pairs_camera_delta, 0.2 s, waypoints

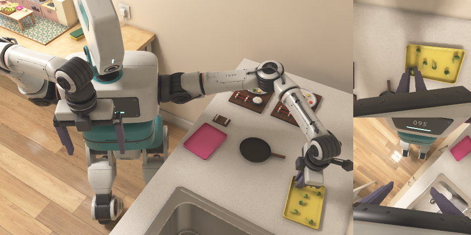R -217 85 898, 0 68 73, 100 -2 1, 128. L 415 218 1120, 4 53 85, -17 84 -51, 14. Base. Camera 991, 0 -68 -73

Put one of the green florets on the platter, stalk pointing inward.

R: position x=+0 y=+0 z=-1 | L: position x=+0 y=+0 z=+0 rotation rx=-0.3 ry=+0.0 rz=+0.1 grip=-3 | base forward=+0 left=+0 turn_left=+0.1
